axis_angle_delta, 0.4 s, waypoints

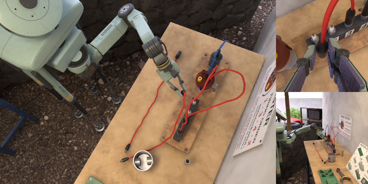R 737 93 162, 65 -19 -73, -42 -90 -13, 20. Camera 860 -307 1145, -28 28 -92, 87 48 -11

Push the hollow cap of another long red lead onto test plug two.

position: 5.2 -4.5 -0.8; rotation: -0.85 -0.32 0.42 10.7; gripper: 1.1
